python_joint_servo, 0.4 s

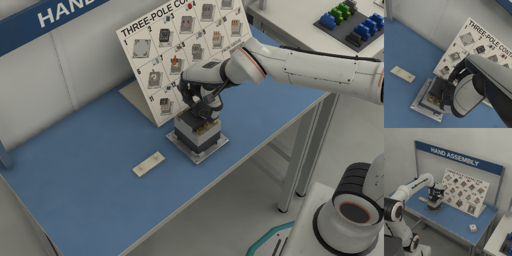R joints 5 -20 126 -23 44 13, 515 -39 118, 2 6 -100, 93 -37 0, 7, tips 25 45 155, 26 84 157, 9 64 89, -15 61 79, -31 59 72. Torso joints 337. Base. Camera 148 713 1115, 28 -55 -79, -89 -45 0
arm.servo_j([0.082, -0.357, 2.206, -0.402, 0.774, 0.235])
arm.gripper.move(0.007)
arm.move_thumb(0.025, 0.045, 0.155)
arm.move_index(0.026, 0.084, 0.157)
arm.move_middle(0.009, 0.064, 0.089)
arm.move_ring(-0.015, 0.061, 0.079)
arm.move_little(-0.031, 0.059, 0.072)
torso.move(0.337)
base.move(0.000, 0.000, 0.000)

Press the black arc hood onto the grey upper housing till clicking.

arm.servo_j([0.081, -0.355, 2.211, -0.403, 0.767, 0.241])
arm.gripper.move(0.000)
arm.move_thumb(0.026, 0.058, 0.149)
arm.move_index(0.027, 0.074, 0.151)
arm.move_ring(-0.015, 0.062, 0.079)
